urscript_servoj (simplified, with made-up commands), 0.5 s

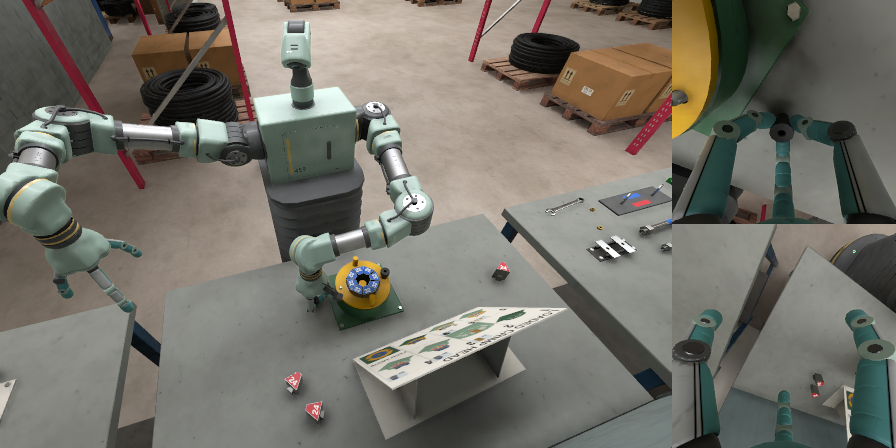R joints -14 112 21 95 -106 114 65, 385 -521 1153, 0 0 -100, 0 100 0, 142, tips 0 -82 147, 71 41 147, -71 41 147. L joints 82 -1 -101 94 -128 96 44, 405 -96 879, 0 0 -100, 92 -40 0, 20, tips 0 16 145, 17 -10 146, -16 -11 146. Torso joints 405. Base. Camera 860 -168 1702, -65 21 -73, 30 95 0
right: servoj([-0.2515, 1.9547, 0.3704, 1.6600, -1.8517, 1.9944, 1.1333])
right: rq_move(0)
right: set_thumb([0.000, -0.082, 0.147])
right: set_index([0.071, 0.041, 0.147])
right: set_middle([-0.071, 0.041, 0.147])
left: servoj([1.4269, -0.0153, -1.7616, 1.6325, -2.2359, 1.6668, 0.7655])
left: rq_move(219)
left: set_thumb([0.000, 0.016, 0.145])
left: set_index([0.017, -0.010, 0.146])
left: set_middle([-0.016, -0.011, 0.146])
set_torso([0.405])
set_base([0.000, 0.000, 0.0000])

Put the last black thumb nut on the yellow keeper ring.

left: servoj([1.4735, -0.0036, -1.7199, 1.6647, -2.2120, 1.7199, 0.8374])
left: rq_move(207)
left: set_thumb([0.000, -0.015, 0.125])
left: set_index([-0.021, 0.013, 0.112])
left: set_middle([0.022, 0.012, 0.113])
set_base([0.000, 0.000, 0.0001])
